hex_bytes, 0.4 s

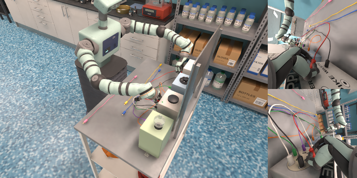R 163 750 687, 42 90 -14, 33 0 94, 1, tips 17 30 89, 16 49 91, 5 38 53. L 350 759 981, 30 89 -34, 76 0 65, 1, tips 18 -29 90, 15 -49 91, 6 -38 53. Base. Camera 864, 1 68 73, 100 -1 0

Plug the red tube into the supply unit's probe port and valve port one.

7D780D811840804887FFF7F97FF80D8008008008008008007DD7FE80F7CD814774FFF800800800800800800800800800800800800
